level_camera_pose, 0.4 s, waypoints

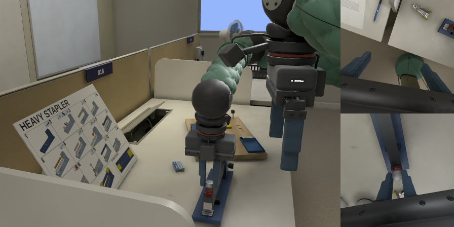R 93 393 712, 1 100 5, 96 0 -29, 20. L 165 190 455, 0 100 0, 16 0 99, 110. Camera 500, 0 30 95, 100 0 0
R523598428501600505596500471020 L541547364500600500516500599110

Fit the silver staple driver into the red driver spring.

R523601428501600504596500471001 L541548364500600500516500599110
